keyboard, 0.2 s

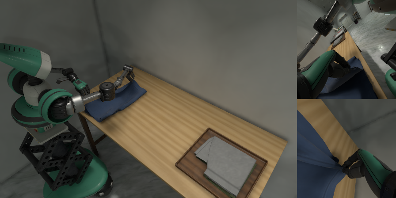R -201 1068 1425, 33 93 18, -57 5 82, 0, tips 15 39 124, 21 52 126, 6 51 126, -13 47 122, -28 49 110. L -518 1001 1149, 23 95 -20, -73 31 61, 0, tips 14 -41 125, 20 -54 126, 5 -52 126, -13 -47 122, -28 -49 109. Base. Camera 1930, -3 67 74, 100 5 0

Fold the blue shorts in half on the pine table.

R> a3 f7 w3 l1 L> a12 f20 w10 k1 l2
